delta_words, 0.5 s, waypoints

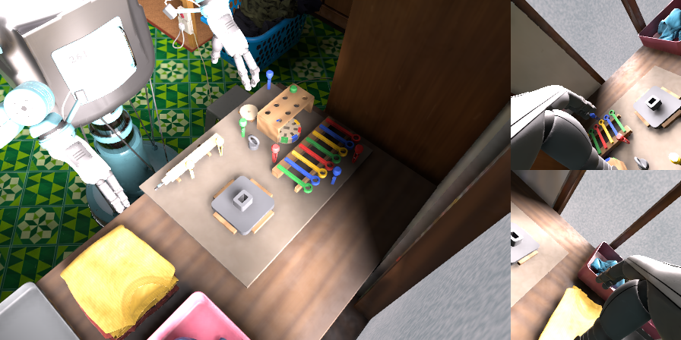R -302 733 407, 0 100 0, 73 0 -69, 96, tips 15 -12 123, 21 106 124, 4 106 125. L -44 669 685, 0 100 0, -73 0 69, 96, tips 15 12 123, 21 -106 124, 4 -106 125. Base. Camera 991, 1 85 53, 100 -2 0

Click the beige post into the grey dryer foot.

R left 1 away 1 L left 1 away 1 tipaway 0 B587495472
